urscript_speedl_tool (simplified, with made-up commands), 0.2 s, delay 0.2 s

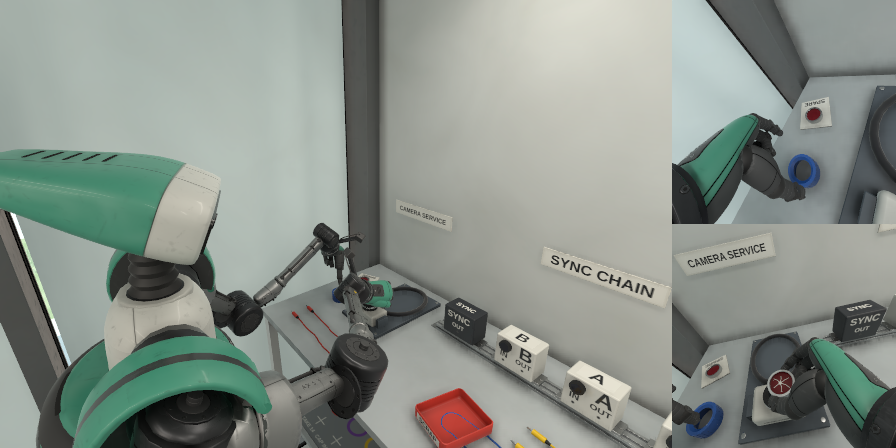R 89 610 978, -12 69 71, 99 0 17, 26, tips 15 17 124, 15 69 125, 7 45 63, -10 42 56, -22 42 51. L -10 620 1136, 9 100 1, -7 1 -100, 58, tips 15 2 125, 15 -98 126, 6 -43 75, -10 -40 66, -21 -39 59. Base. Camera 714, -2 36 93, 100 4 0

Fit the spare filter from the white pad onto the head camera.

right: speedl(in_tool([-0.147, 0.062, -0.179, -0.16, -0.26, 0.29]), a=5)
right: rq_move(226)
right: set_thumb([0.000, 0.000, 0.000])
right: set_index([0.000, 0.000, 0.000])
right: set_middle([0.000, 0.000, 0.000])
right: set_ring([0.000, 0.000, 0.000])
right: set_little([0.000, 0.000, 0.000])
left: speedl(in_tool([0.049, -0.067, 0.042, 0.21, 0.81, -0.49]), a=5)
left: rq_move(135)
left: set_thumb([0.000, -0.034, 0.004])
left: set_index([0.000, 0.033, 0.005])
left: set_middle([0.001, -0.002, -0.008])
left: set_ring([0.001, 0.000, -0.006])
left: set_little([0.002, 0.000, -0.006])
set_base([0.000, 0.000, 0.00])
